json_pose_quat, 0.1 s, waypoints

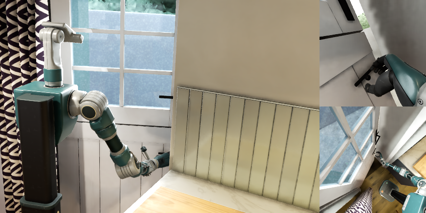R 650 -379 811, 94 12 -32, 24 -91 34, 41, tips 14 19 124, 21 75 125, 4 75 125, -12 76 122, -28 77 109. Camera -1174 -660 1689, 94 17 -29, 19 -98 4
{"arm": {"position": [0.650, -0.379, 0.811], "rotation": [0.069, 0.788, 0.200, 0.579], "gripper": 0.041, "thumb": [0.014, 0.019, 0.124], "index": [0.021, 0.075, 0.125], "middle": [0.004, 0.075, 0.125], "ring": [-0.012, 0.076, 0.122], "little": [-0.028, 0.077, 0.109]}}

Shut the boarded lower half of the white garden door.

{"arm": {"position": [0.676, -0.376, 0.801], "rotation": [0.066, 0.787, 0.204, 0.579], "gripper": 0.032, "thumb": [0.015, 0.024, 0.124], "index": [0.021, 0.071, 0.125], "middle": [0.004, 0.071, 0.125], "ring": [-0.012, 0.071, 0.122], "little": [-0.028, 0.072, 0.109]}}
